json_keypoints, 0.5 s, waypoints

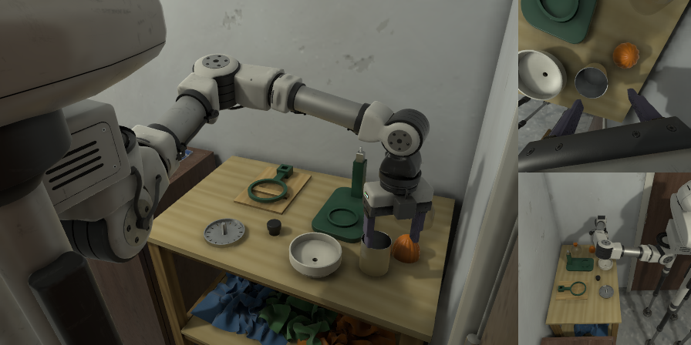R 638 -273 101, 0 -1 -100, 64 -77 1, 80. Base. Camera 43 -417 593, 69 53 -50, 58 -81 -7
{"arm": {"points": [637.7, -271.6, 221.0, 606.0, -234.1, 100.7, 670.0, -310.9, 101.4]}, "base": [0.0, 0.0, 0.000]}

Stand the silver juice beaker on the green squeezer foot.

{"arm": {"points": [642.3, -256.7, 178.4, 611.3, -219.6, 57.7, 675.2, -296.5, 59.1]}, "base": [-0.1, 0.0, 0.000]}
